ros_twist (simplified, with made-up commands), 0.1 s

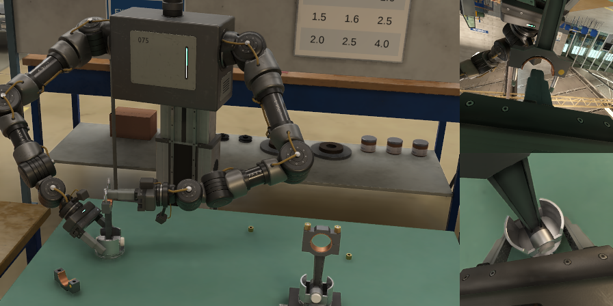R 518 -12 33, 3 82 -57, 100 -3 0, 80. L 514 2 180, 31 -95 0, 95 31 1, 0. Camera 1977 725 969, -89 -24 -38, -28 96 4

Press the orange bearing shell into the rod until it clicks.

right_twist: {linear: {x: 0.000, y: 0.000, z: 0.000}, angular: {x: 0.00, y: 0.00, z: 0.00}}
right_gripper: {position: 0.066}
left_twist: {linear: {x: 0.003, y: -0.009, z: -0.027}, angular: {x: 0.64, y: 0.20, z: 0.02}}
left_gripper: {position: 0.001}
